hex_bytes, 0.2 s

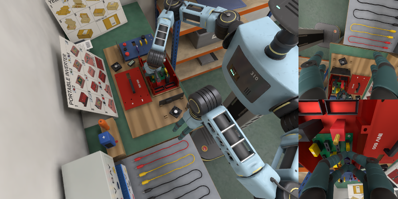R -41 819 574, -14 93 34, -94 -1 -35, 0, tips 18 -7 130, 19 5 129, -19 6 130, -19 -6 130. L 124 664 207, 0 100 0, -87 0 -50, 112, tips 19 66 131, 19 -66 131, -19 -66 131, -19 66 131. Base. Camera 896, -6 90 43, 100 6 0

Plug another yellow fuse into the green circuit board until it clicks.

81080483A800800800FFF7FF8147FB8007E97F38007DC7F380081E7F4800800800800800800000800800800800800800800800800800800800800800800
